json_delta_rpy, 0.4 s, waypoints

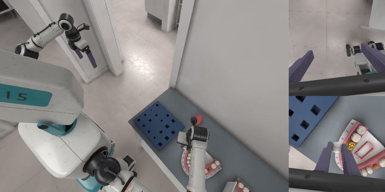R 372 -431 952, 0 1 -100, 37 -93 -1, 25. L 400 330 1145, 0 0 -100, 0 -100 0, 128. Base. Camera 131 -388 1786, 37 35 -86, 62 -78 -5

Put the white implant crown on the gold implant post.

{"right": {"position": {"x": -5.4, "y": -124.8, "z": -2.0}, "rotation": {"roll": -0.5, "pitch": -0.1, "yaw": -28.7}, "grip": 0.16}, "left": {"position": {"x": 0.3, "y": 0.2, "z": 0.0}}, "base": {"forward": -0.2, "left": 0.0, "turn_left": 0.0}}
